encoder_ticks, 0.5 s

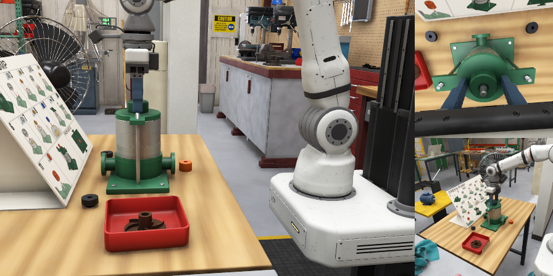R joints -1 8 104 0 66 1, 534 5 173, 0 0 -100, 0 -100 0, 60. Torso joints 370. Camera 516 869 319, -16 -96 -25, -99 15 3
2040,2139,3236,2046,2803,2059,60,370

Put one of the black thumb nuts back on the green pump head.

2049,2124,3142,2046,2915,2022,44,370
